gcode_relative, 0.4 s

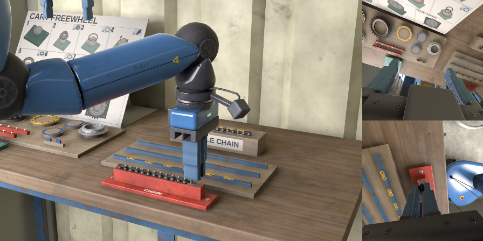R 348 -456 59, 0 0 -100, -99 17 0, 10. L 616 -67 294, 0 0 -100, 0 -100 0, 94. Base. Camera -434 -676 420, 91 29 -31, 30 -95 0

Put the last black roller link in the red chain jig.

T1 G91 G1 X0.3 Y-0.3 Z-8.0 A0.0 B0.0 C0.0 S5.8
